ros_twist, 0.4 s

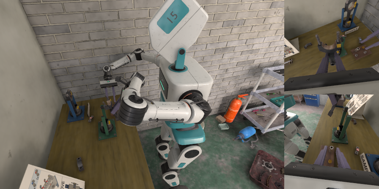R 482 -198 943, -9 74 -67, 99 11 0, 38. L 441 19 1050, 59 -3 -81, -11 -99 -4, 23. Base. Camera 329 669 1648, -8 -79 -61, -99 11 -2

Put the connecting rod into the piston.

right_twist: {linear: {x: 0.000, y: 0.000, z: 0.000}, angular: {x: 0.00, y: 0.00, z: 0.00}}
right_gripper: {position: 0.038}
left_twist: {linear: {x: 0.041, y: -0.054, z: -0.050}, angular: {x: -0.05, y: -0.59, z: 0.39}}
left_gripper: {position: 0.000}
cmd_vel: {linear: {x: 0.000, y: 0.000}, angular: {z: 0.000}}
